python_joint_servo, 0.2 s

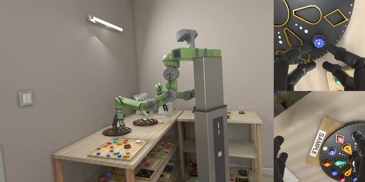R joints -19 -8 70 51 120 147 49, 495 -55 118, 0 0 -100, 0 100 0, 126, tips 18 -74 147, 18 74 147, -18 74 147, -18 -74 147. L joints 32 5 46 53 34 -126 30, 470 491 47, -5 17 -98, -94 -33 -1, 27, tips 18 22 146, 18 -21 147, -18 -14 144, -18 14 144. Torso joints 697. Base. Camera -940 1307 497, 80 -60 -7, -60 -80 -7
right.servo_j([-0.330, -0.147, 1.222, 0.886, 2.103, 2.569, 0.862])
right.gripper.move(0.126)
right.move_thumb(0.018, -0.074, 0.147)
right.move_index(0.018, 0.074, 0.147)
right.move_middle(-0.018, 0.074, 0.147)
right.move_ring(-0.018, -0.074, 0.147)
left.servo_j([0.556, 0.085, 0.804, 0.927, 0.601, -2.202, 0.519])
left.gripper.move(0.027)
left.move_thumb(0.018, 0.022, 0.146)
left.move_index(0.018, -0.021, 0.147)
left.move_middle(-0.018, -0.014, 0.144)
left.move_ring(-0.018, 0.014, 0.144)
torso.move(0.697)
base.move(0.000, 0.000, 0.000)

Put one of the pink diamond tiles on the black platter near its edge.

right.servo_j([-0.330, -0.149, 1.223, 0.887, 2.102, 2.570, 0.861])
left.servo_j([0.582, -0.003, 0.864, 1.016, 0.614, -2.255, 0.408])
left.gripper.move(0.026)
left.move_thumb(0.018, 0.020, 0.146)
left.move_index(0.018, -0.022, 0.147)
left.move_middle(-0.018, -0.021, 0.146)
left.move_ring(-0.018, 0.020, 0.147)
